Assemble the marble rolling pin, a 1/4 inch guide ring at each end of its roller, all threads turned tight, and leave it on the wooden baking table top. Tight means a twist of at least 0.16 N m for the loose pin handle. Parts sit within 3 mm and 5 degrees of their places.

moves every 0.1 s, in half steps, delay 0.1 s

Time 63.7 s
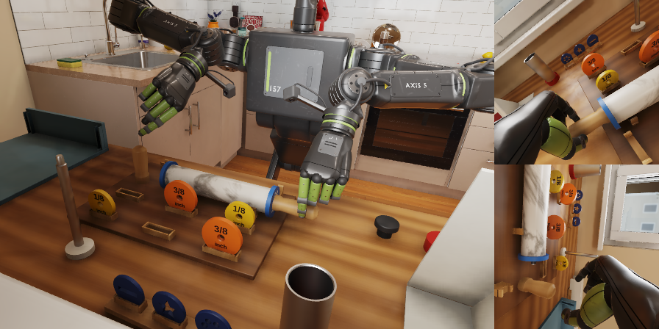C526 R449554412425564484521499402033t515513625i515580625m506543574r490540566l478539560e422507491 L529579379491600504538500593011t515470624i515433625m507455563r490457556l478458551e619529414

R500498504501498502500
hold
R501498502
R500500500t500502500i501499500
R498514501t500507500i501494500m500500499r500500499l500500499
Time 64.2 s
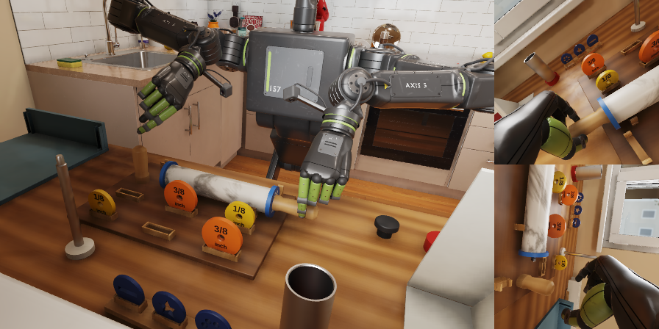C526 R448554412424563482523500403033t515513625i515580625m506543574r490540566l478539560e421507493 L529579379491600504538500593011t515470624i515433625m507455563r490457556l478458551e619529414

R494532502t500501500i500499500m500501500r499500500l501500500
R490544502i499500500r499500500
R489548500497500499500i500501500r500500501
R492542501t500499500
R496536501m500499500e500512494
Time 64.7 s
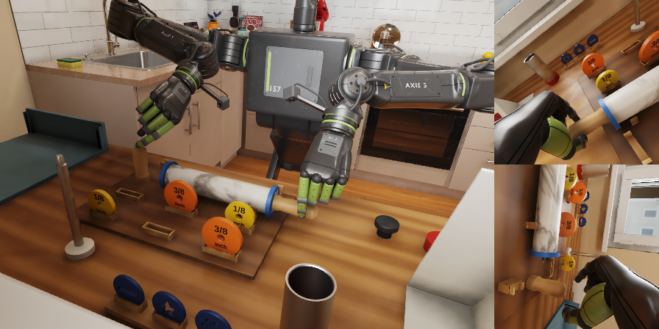C526 R447562411424563482523499403031t515515625i515578625m506544574r490540566l479539560e419512492 L529579379491600504538500593011t515470624i515433625m507455563r490457556l478458551e619529413

R499532503e505510490
R501526502
R501514502
hold
hold
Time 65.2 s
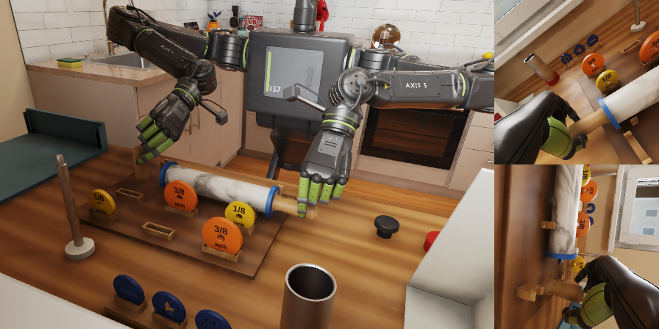C526 R446571411424563481523499403030t515515625i515578625m506543574r490540567l479539560e419515490 L529579379491600504538500593011t515470624i515433625m507455563r490457556l478458551e619529414

Rt500505500i500495500
hold
Rt500505500i500495500
Rt500505500i500496500
Rt500504500i500496500
Rt500504500i500496500
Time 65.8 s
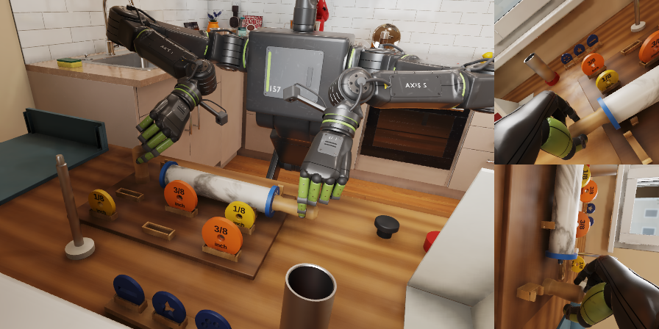C526 R446571411425563481523499403022t515521625i515572625m506543574r490540567l479539560e419515490 L529579379491600504538500593011t515470624i515433625m507455563r490457556l478458551e619529414

Rt500505500i500496500
Rt500505500i500495500
Rt500505500i500495500
Rt500501500i500499500
Rt500506498i500494498m500500499r500500498l500500499
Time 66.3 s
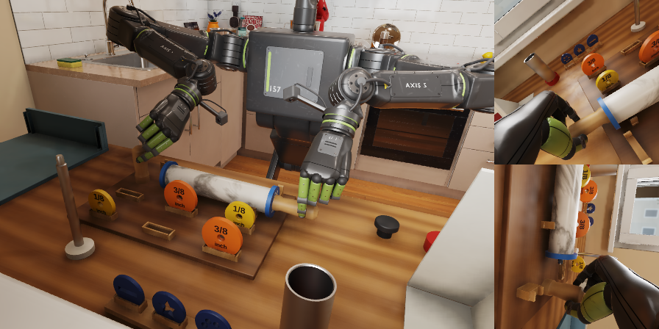C526 R446571411425563481523499403014t515527625i515568626m506543574r490540567l479539560e419515490 L529579379491600504538500593011t515470624i515433625m507455563r490457556l478458551e619529414

Rt500511497i501489497m500500497r500500497l500500497
Rt501513496i502487496r500500497
Rm500500497r500500497l501500497
Rt501513497m500500497r500500497
Rm500500497r500500497l501501498
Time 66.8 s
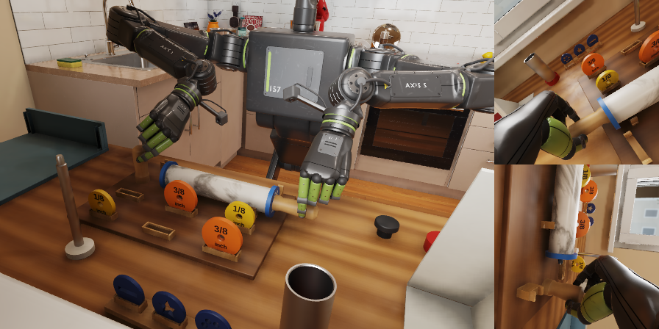C526 R446571411425563481523499403012t516528624i516566625m506543571r490540562l479539556e419515490 L529579379491600504538500593011t515470624i515433625m507455563r490457556l478458551e619529414

Rm500500497r500500497l500501498
R501496502
R501480502m500500497r500501497l500500498
R501464502500502500500
R499462503500504494500m500500497l500501498 Lt503486496
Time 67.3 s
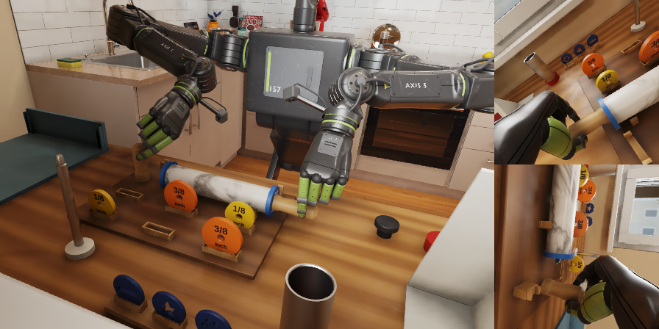C526 R446568411424563481523499403012t516528624i516566625m507543566r490540558l479540553e419515490 L529579379491600504538500593011t515470624i515433625m507455563r490457556l478458551e619529414

R497468503499504485500
R493478503497506475500m500501498r500501499
R489486504496510467500
R489490504497512463500
R489492504497512463500m500501499r499501499l500501499
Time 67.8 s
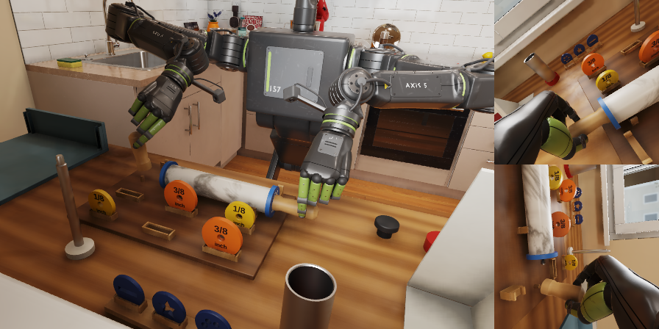C526 R445563412438577485516493402012t516528624i516566625m506544563r490541557l478541551e417514496 L529579379491600504538500593011t516471624i515433625m507455563r490457556l478458551e619529414

R489492504497510463500
R489492504497510465500e487506533
R489490504497512463500
R489492504497512463500
R487496505497510463500
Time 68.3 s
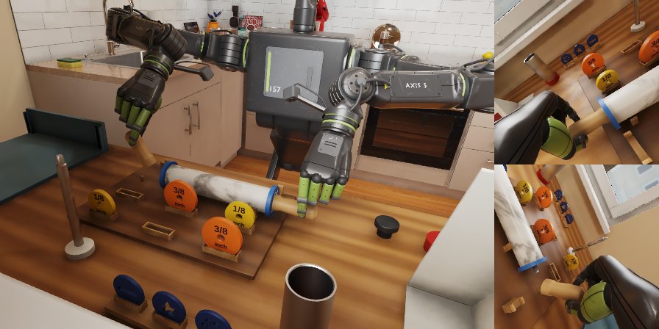C526 R443562413466593487502487401013t516528624i516566625m506545562r490542556l478542551e413516505 L529579379491600504538500593011t516470624i515433625m507455563r490457556l478458551e619529414

R489498504497510463500
R489504506497512465500
R491508505497512465500
R491512505497512463500
R491514505497510463500
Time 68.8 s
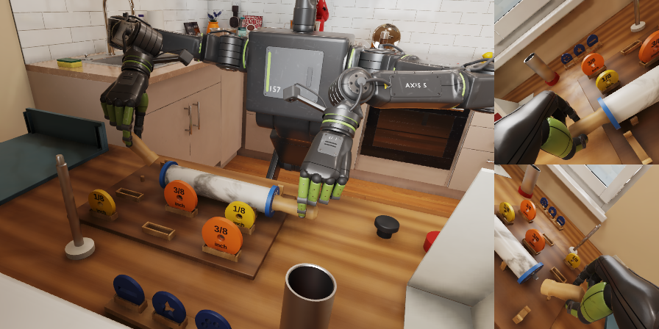C526 R441564414498599486487486402013t515528624i516566625m506545562r490542556l478542551e410522513 L529579379491600504538500593011t516471624i515433625m507455563r490457556l478458551e619529414

R489514506497510463500
R489514506497512463500
R491514505497512463500
R491514505497512465500e497510525
R491514505497512465500
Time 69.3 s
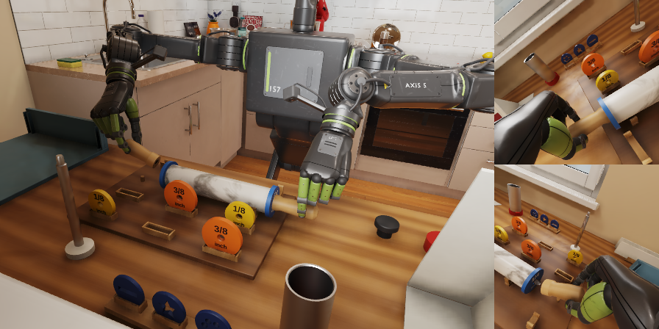C526 R439568415531593482473490404013t515528624i516566625m506545562r490542556l478542551e408528520 L529579379491600504538500593011t516471624i515433625m507455563r490457556l478458551e619529414

R491514505495510465500
R495522504496510467500 Lt501486496
R499526503498510471500
R503526501498506477500
R504522500499504485500
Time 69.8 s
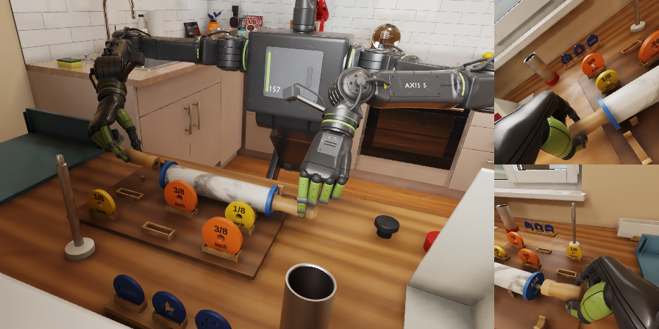C526 R439574415555580475462498408013t515528624i516566625m506545562r490542556l478542551e407532525 L528579379491600504538500593011t515470624i515433625m507455563r490457556l478458551e619529414

R504514500
hold
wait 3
R503496501
R504496500
hold
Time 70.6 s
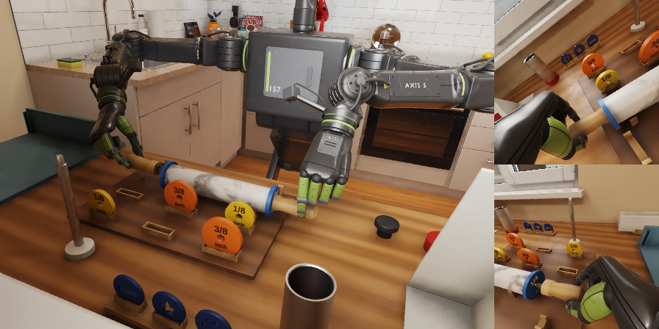C526 R439577415558578475461499408013t515528624i516566625m506545562r490542556l478542551e407533526 L528579379491600504538500593011t515470624i515433625m507455563r490457556l478458551e619529414

hold
R503498501
hold
R503498501499500498500
R502504499499500496500
R501510497498500494500
R503512497498500494500
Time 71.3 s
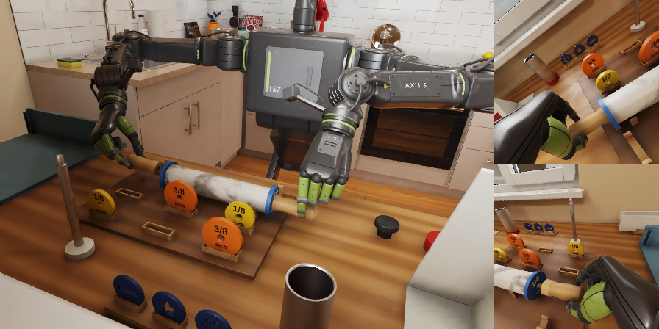C526 R440577414559577474461499408013t515528624i516566625m506545562r490542556l478542551e407534525 L528579379491600504538500593011t515470624i515433625m507455563r490457556l478458551e619529414

R504510499497500497500
R506504498497498497500
R506500500
R508498499500500500500
R512498498
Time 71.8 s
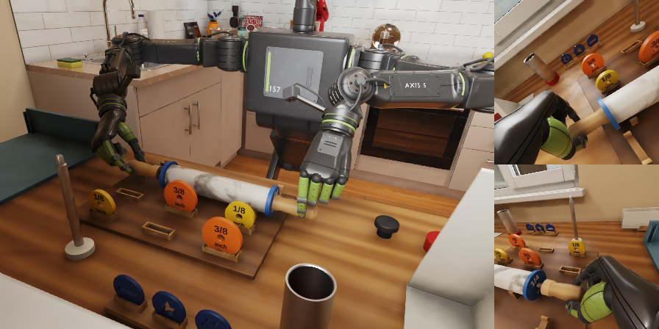C526 R441580413562574473462499408013t515528624i516566625m506545562r490542556l478542551e407535524 L528579379491600504538500593011t515471624i515433625m507455563r490457556l478458551e619529414

R514496497
R512496498
R512498498
R510498498
R506498500
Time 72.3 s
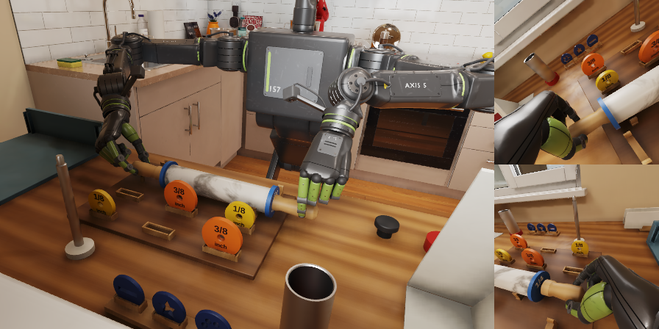C526 R444580412561574473461499408013t515528624i516566625m506545562r490542556l478542551e407535523 L528579379491600504538500593011t515471624i515433625m507455563r490457556l478458551e619529414

Rt503513496i501488497r500501500
hold
hold
L502500506484498497500t503482494i503519494
L504502509468498495500t503481494i503520494
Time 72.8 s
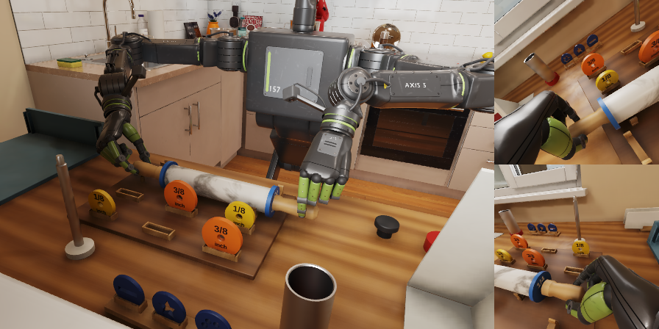C526 R444580412561574473461499408013t515528624i515566625m506545562r490543556l478542551e408535523 L528579379491600504538500593011t515470624i515433625m507455563r490457556l478458551e619529414

L502502512454496492500t503480494i503521493
L501504513443492492500
L499504513439490491500e462518484
Re499498498 L498506511440488493500e451522482
L499506509449488496500e449524483
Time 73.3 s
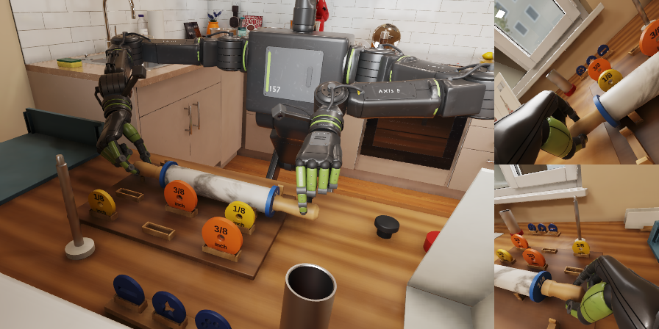C526 R444580412561574473461498408013t516528624i515566625m506545562r490543556l478542551e408535522 L529579380499592462534536587010t515470624i515433625m507455563r490457556l478458551e615532412

L501504508461490498500
L501502504478494498500
L501500502491498499500
hold
hold
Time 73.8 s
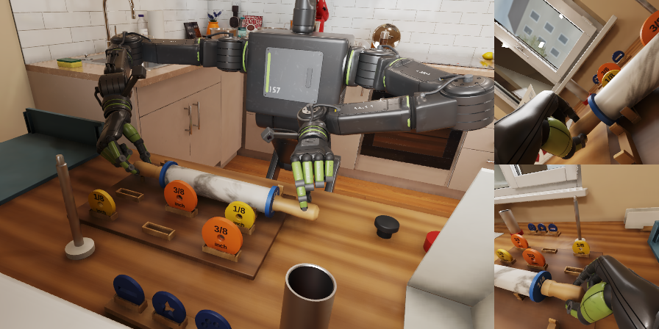C526 R444580412561574473462499408013t516528624i515566625m506545562r490543556l478542551e408535522 L529580381504577437530560574010t515469624i515434625m507455563r490457556l478458551e606536409

R504496500t501510498i501491498 L503498501
R505494502501500502500t500503499i500497499 L503494501504500499500
R508492503499502515500t500499500i500501500 L502494499519498493500
R508494503498506529500t500497500i500503500 L500496496537496486500
R510494503497508544500t500495500i500504500 L501496491558498478500e498462501
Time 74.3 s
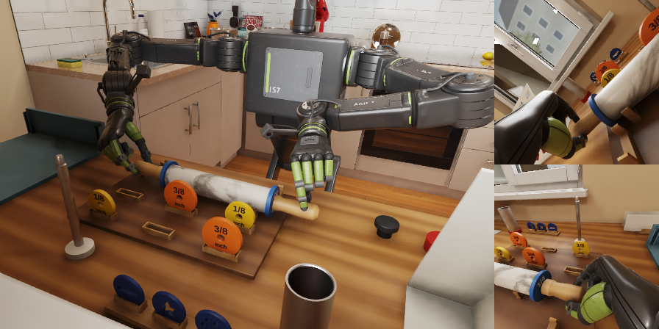C526 R444579412555579472461495408015t515527624i515568625m506545562r490543556l478542551e408534522 L529579381507583444532551580010t515469624i515434625m507455563r490457556l478458551e607535409

R510496503496510553500 L500496489573500472500e489454500
R511496500495510560500 L498500488580500469500
R509496501496512563500 L497502486585500470500
R509496501496512562500m500499502r500499502l500499501 L498504488583500471500
R509498501495512555500t500499500m500499505r500498503l500498504 L497508493577500471500
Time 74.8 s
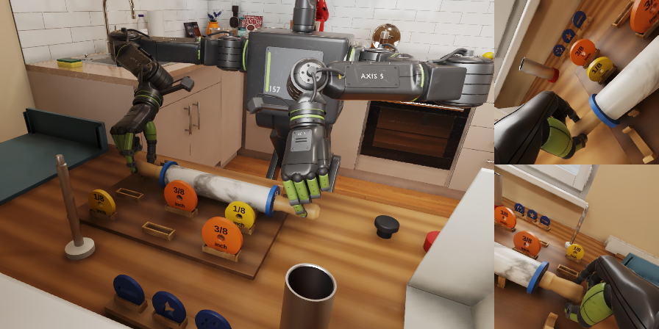C526 R444579413507594466460472413021t515522624i515572625m506545562r490543556l478542551e408532516 L528579379532594508535480591010t515469624i515434625m507455563r490457556l478458551e600526409

R507498502497510548500t500504500i500496500m500499512r500498510l501497509 L498508494567502474500
R505498502497508544500 L499508496558502478500
R505500502498506533500i500495500 L502508499543500484500
Rt500503500i501500500 L503506503521500492500
R501498502507502502500t500503500 L504502505497500499500
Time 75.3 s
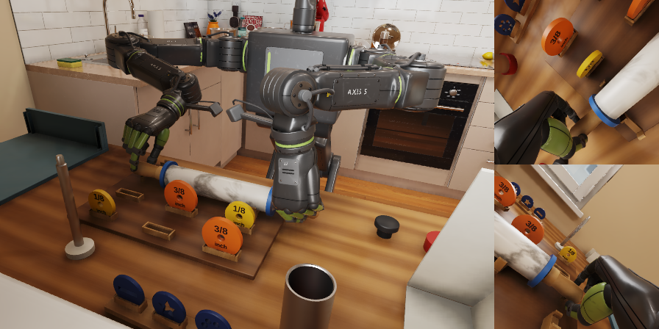C526 R445579412470588464468455417015t515526624i515569625m507544574r490541566l479539560e411532503 L528579378548571552527432568010t516470624i515434625m507455563r490457556l478458551e579528408

R499496498521500494500t500503500i500501500e506472487 L505498509475500507500
R500494494537500486500t500503500 L508496510456500514500
R499494492550500481500t500501500 L509496514442498522500
R498496490558502478500t500503499i501494499m500500499r500500499l500501499 L510498515433498526500e589492505
R498496488565502475500t500507498i501489498m500500497r500500497l501501498 L510500515421498530500e583492509
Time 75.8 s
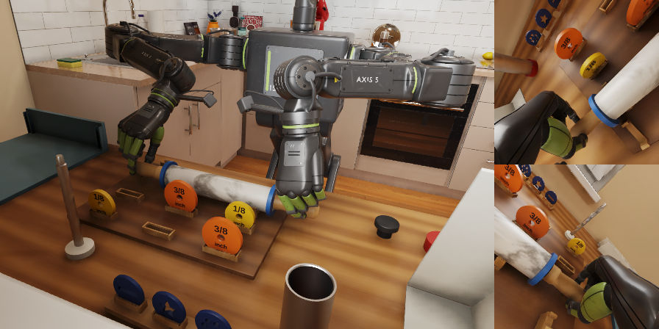C526 R444579412479598493464486408013t515529624i515571626m507544575r490541566l479539560e413526499 L528579379538589525534462586010t516470624i515435625m507455563r490457556l478458551e591526408

R497498486572502470500t501511497i502487497l501500497 L511502517414498533500e570506510
R499498485572500470500t500512497i501489497m500500497r500500497l501500497 L511506517414500533500
R499500487568500472500t500513496i501489497m500500497r500500497 L508508516420500531500
R498500490557500476500m500500497r500500497l501500498 L506506515433500527500
R499500492544500481500t501510497i501491498l500500498 L505506513448500522500e493534498
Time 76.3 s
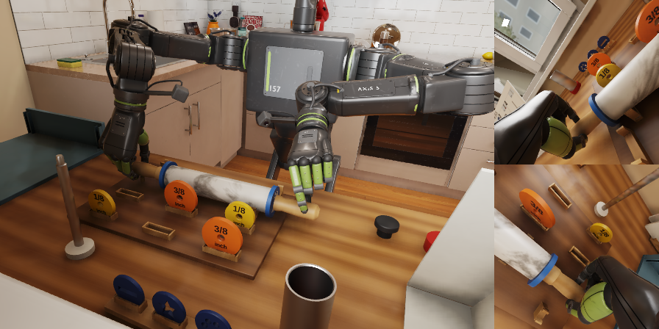C526 R444579411504584554467552421011t515530624i515568625m507544570r490540562l479539556e424522480 L529579380512589455533539586010t515469624i515434625m507455563r490457556l478458551e606529409

R499500498526500490500t501503499i501496499m500500501r500500501l500501500 L504504509469500514500
R501498502t500498500i501500500m500500502l500500501 L500502506487500505500
Rt500496500i500502500
Rt501495500i500504500
hold
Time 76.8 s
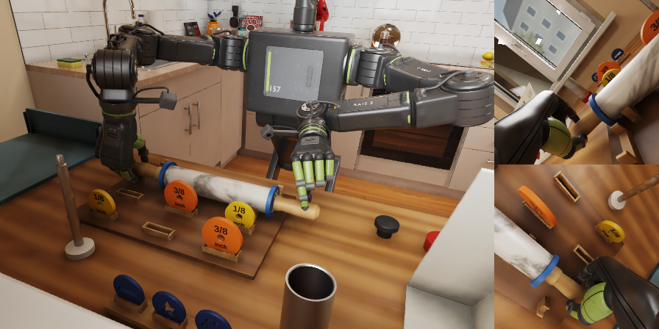C526 R445579411509574567471566431015t515527624i515570625m507544570r490540562l479539556e431524471 L529579381505579440530557577010t516469624i515434625m507455563r490457556l478458551e606534409

hold
Rt500497500i500499500m500500502r500500502l500500502
R498498501498502501500i500499500m500500503 L500498500502500499500
R500498504485500506500i499500500r500500502 L499498498517500494500
R503496507468500512500t500499501r500500502l500500502 L500496494536500486500
R504492511451500518500i500501500 L499496492556500479500
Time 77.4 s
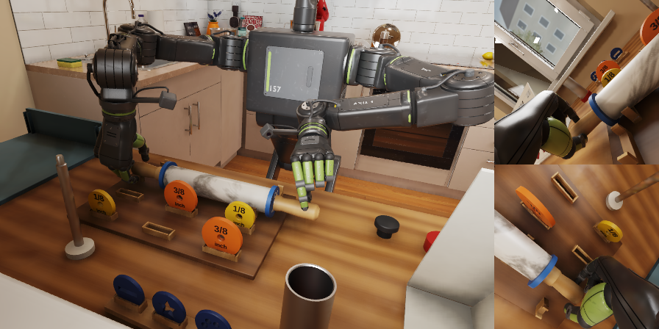C526 R444579411508577564470563428021t515522624i515572625m507544573r490540564l478539558e430524473 L529579381507582443531552580010t516469624i515434625m507455563r490457556l478458551e606533409

R503492514439500525500m499500501 L498498488573500472500e487458501
R506494515430498529500 L495500487582500469500
R508498516427498528500e454504582 L495502487586500467500
R510500515431498526500e467514564 L495506487584502468500t502480493
R509500514436498524500e475526548 L496508489577502471500
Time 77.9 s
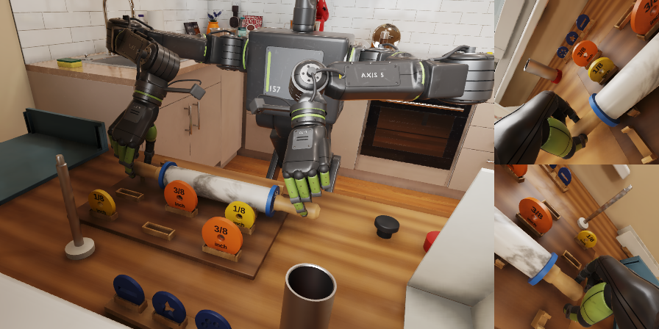C526 R444579412486598512462506407022t515521625i515573625m506544574r490540566l478539559e416522493 L528579379531595503535485592010t516469624i515434625m507455563r490457556l478458551e600524409

R507500512444498521500t500506500i500501500 L497508493565502475500
R504498509451500518500 L499508496554500479500
R505498507466500513500t500506500 L502508499537500486500
Rt500505500 L503504503519500493500
R502496499506500498500t500505500 L504502505494500502500
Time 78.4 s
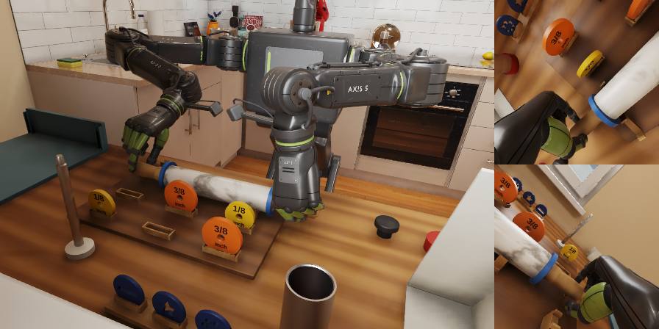C526 R444579412469589466467457416017t515527625i515575625m506544574r490540566l478539559e412530502 L528579379548571551527433569010t515470624i515435625m507455563r490457556l478458551e578527408

R499496496522500491500t500504500 L507498506471500509500
R500494494539500485500t500505500 L508496510453500516500
R499494492552502480500t499505500e515456471 L509496512438500522500
R499494487560502477500t500501499 L509498514429498527500
R497496486567500474500t500504498i500494499m500500499 L512500515420498531500
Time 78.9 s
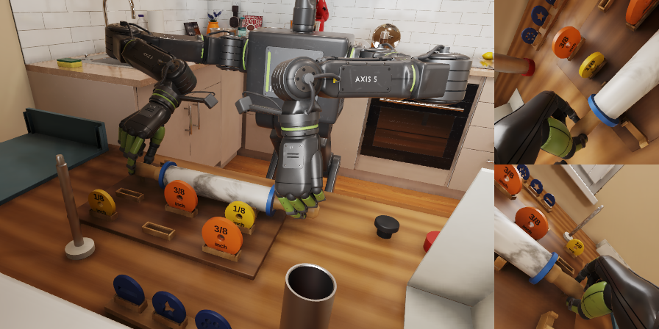C526 R444579412479597490463482409011t515533625i515575625m506544574r490540566l478539559e413525499 L528579379540587528533458585010t516470624i515435625m507455563r490457556l478458551e591524408

R497500486573500472500t501509496i501490498m501500497r500500497l501500498 L510504515414500533500
R497500486572500470500t501513496i501488498 L508506516416500532500e543522505
R498502488568502472500m500500497r500500497l501501497 L508506516421500530500e520532501
R498502490555502477500m500500497r500500497 L507506512435500527500e504536499
R500502494540500482500m500500497l501500498 L504506511450500521500e492534497
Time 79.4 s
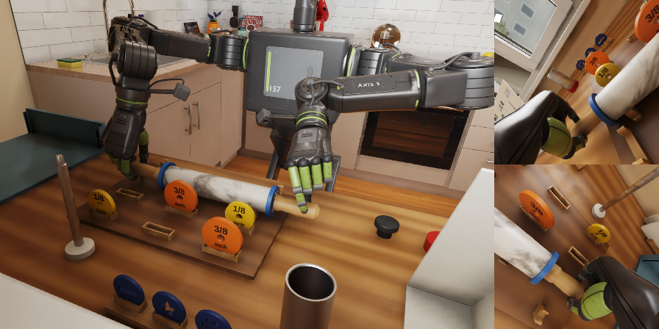C526 R444579411503586551466549420009t515534624i515572625m507544571r490540563l479539557e425521479 L529579380514590459534535587010t515469624i515434625m507455563r490457556l478458551e606528409

R499502498521500492500m500500497r500500497l500500498 L503504507473500513500
R500500500m500500497l500500498
Rm500500497r500501497l500500498
hold
R500498500500500500500t502509497i501493499r500500499
